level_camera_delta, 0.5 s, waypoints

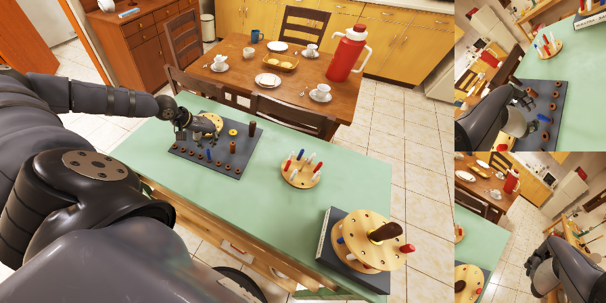R 515 268 127, 0 100 0, 63 0 78, 0, tips 21 44 80, 18 48 125, 6 44 75, -10 40 66, -23 39 60. L -76 557 462, 0 100 0, -93 0 -37, 22, tips 15 -28 124, 24 -65 126, 6 -65 126, -10 -40 66, -22 -39 59. Base. Head 39 52. Camera 674, 0 79 61, 100 0 0

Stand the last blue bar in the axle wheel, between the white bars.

R501500500t500500500i500500500m500499500r500500501l500499501 L501518500500500500499t500500500m500500500r500500500l501500499 B500500500
